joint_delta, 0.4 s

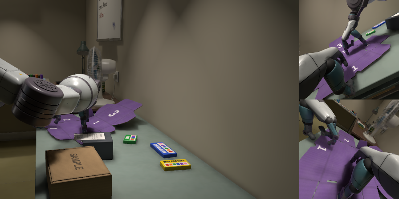R joints 72 51 -59 103 77 -55 -24, 686 -162 19, 2 1 -100, 44 90 2, 80, tips 24 -12 151, 22 122 155, 8 55 93. L joints 47 33 -56 129 1 -70 50, 560 -35 19, 23 -16 -96, -90 33 -27, 35, tips 23 -20 140, 23 -96 142, 8 -54 93. Torso joints 445. Base. Camera 10 -1364 416, 67 72 -18, 74 -67 4

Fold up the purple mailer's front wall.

R487496494487504513478485t502505501i504491502m500500500 L498499500492498507500499t499500500i500499500m500500500 T499 B500500500
